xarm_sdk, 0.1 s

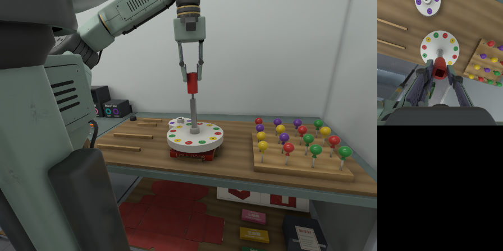R 579 -189 267, 0 0 -100, 16 -99 0, 30. Base. Camera 6 -255 335, 92 14 -38, 12 -99 -6
arm.set_servo_cartesian([578.6, -188.7, 266.9, 179.9, -0.1, 9.0])
arm.set_gripper_position(210)
base.move(0.0, 0.0, 0.0)

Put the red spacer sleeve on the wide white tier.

arm.set_servo_cartesian([578.6, -188.7, 260.9, 179.9, -0.1, 9.0])
arm.set_gripper_position(142)
